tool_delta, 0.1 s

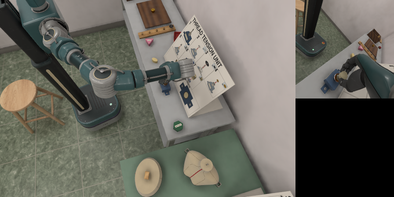R 54 799 509, 1 100 -1, -55 1 84, 16, tips 16 32 124, 24 63 125, 5 63 125, -10 42 56, -22 42 51. Base. Camera 1690, -4 89 45, 100 5 0

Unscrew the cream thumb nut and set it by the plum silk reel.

R499500500500501443486t500519494i498490497m500492497r500500500l500500500 B500500500
